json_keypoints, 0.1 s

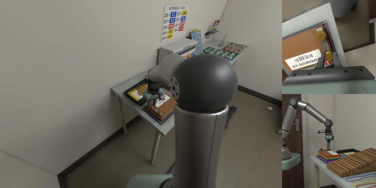R 479 79 76, 0 0 -100, -47 88 0, 25. Base. Head 0 42. Camera 16 150 589, 74 0 -67, 0 -100 0
{"arm": {"points": [478.6, 79.3, 196.0, 489.3, 59.2, 76.1, 467.8, 99.1, 76.0]}, "base": [0.0, 0.0, 0.000], "head": [-0.001, 0.732]}

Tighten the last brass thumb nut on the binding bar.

{"arm": {"points": [477.6, 79.3, 196.0, 495.7, 43.3, 76.1, 459.5, 115.1, 76.0]}, "base": [-0.1, 0.0, 0.000]}
